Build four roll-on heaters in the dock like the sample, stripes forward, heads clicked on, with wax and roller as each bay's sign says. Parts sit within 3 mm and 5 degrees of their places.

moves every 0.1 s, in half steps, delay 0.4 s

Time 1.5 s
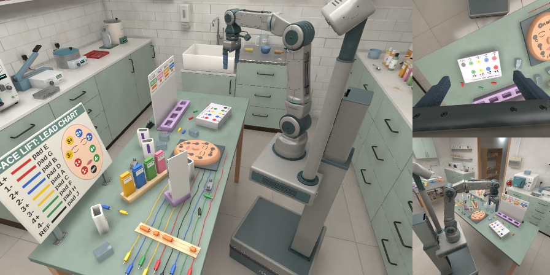C535 R529613574500600500444500417110e588560509

hold
R500494500
R500480500e500482500
R500464500e500464500
R500450500e500452500
R500446500e500454500
R500450500e500454500
R500460500e500454500
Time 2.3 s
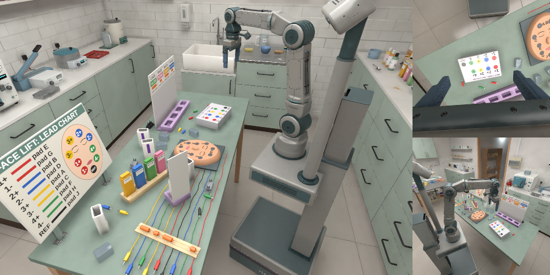C535 R529610574500600500444500417110e588559509

R500476500e500462500
R500490500
hold
hold
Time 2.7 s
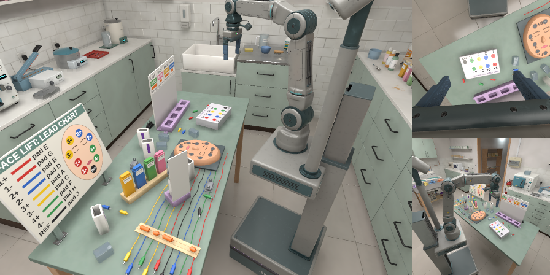C535 R529600574500600500444500417110e588549509

hold
hold
B500500501
B499500509
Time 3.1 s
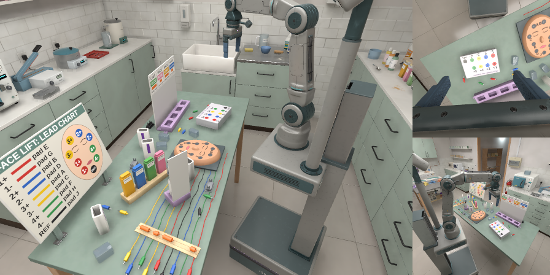C535 R529598574500600500444500417110e588545509

B497500524
B494500543
R498498496 B492500559
B490499570
B490499575
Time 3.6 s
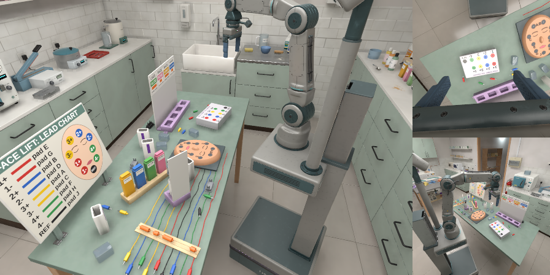C535 R528598573500600500445500417110e588545509

B490499574
B491499567
B492500557
B494500542
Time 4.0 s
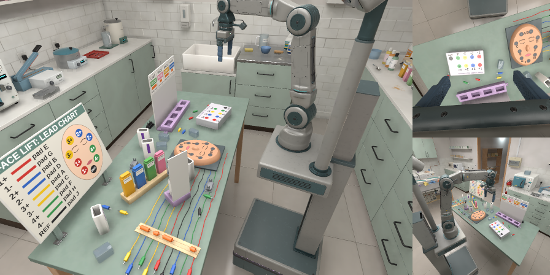C535 R518598556500600500459500409110e588545504

B496500525
R500502502
R502500504
hold
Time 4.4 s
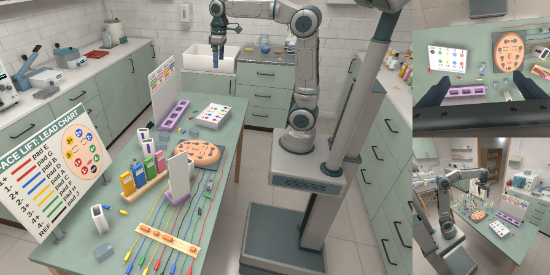C535 R510598536500600500476500403110e589545497

hold
hold
hold
B503500500
